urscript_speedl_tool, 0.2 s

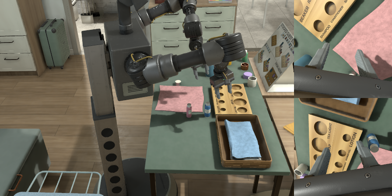R 336 935 1384, 20 98 8, -90 21 -37, 57. L 252 935 1584, 19 98 8, -90 21 -38, 57. Base. Camera 1081, -3 56 83, 100 6 0

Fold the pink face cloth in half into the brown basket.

speedl(in_tool([-0.145, 0.154, -0.025, -0.21, 0.10, 0.42]), a=5) # right
rq_move(123) # right
speedl(in_tool([-0.144, 0.058, -0.002, -0.17, 0.09, 0.47]), a=5) # left
rq_move(124) # left
set_base([0.000, 0.000, 0.00])
